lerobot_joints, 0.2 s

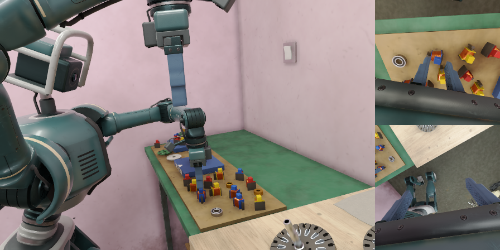R joints -15 143 42 78 -40 110 -155, 385 -298 410, 0 0 -100, 0 -100 0, 110. L joints 91 30 -86 106 -88 94 -105, 418 80 76, 0 0 -100, 3 100 0, 31. Torso joints 330. Base. Camera 389 -768 465, 1 97 -23, 99 -3 -10
{"right_j1.pos": -14.9, "right_j2.pos": 143.2, "right_j3.pos": 41.8, "right_j4.pos": 78.1, "right_j5.pos": -40.0, "right_j6.pos": 110.5, "right_j7.pos": -154.8, "right_grip.pos": 100, "left_j1.pos": 91.3, "left_j2.pos": 30.0, "left_j3.pos": -86.2, "left_j4.pos": 106.5, "left_j5.pos": -87.8, "left_j6.pos": 93.9, "left_j7.pos": -104.9, "left_grip.pos": 28, "t1.pos": 330.3, "forward.pos": 0.0, "left.pos": 0.0, "turn_left.pos": 0.0}

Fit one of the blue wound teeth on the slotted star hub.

{"right_j1.pos": -14.9, "right_j2.pos": 143.2, "right_j3.pos": 41.8, "right_j4.pos": 78.1, "right_j5.pos": -40.0, "right_j6.pos": 110.5, "right_j7.pos": -154.8, "right_grip.pos": 100, "left_j1.pos": 91.3, "left_j2.pos": 30.0, "left_j3.pos": -86.2, "left_j4.pos": 106.4, "left_j5.pos": -87.8, "left_j6.pos": 93.9, "left_j7.pos": -104.9, "left_grip.pos": 28, "t1.pos": 330.3, "forward.pos": -0.3, "left.pos": 0.2, "turn_left.pos": 0.0}
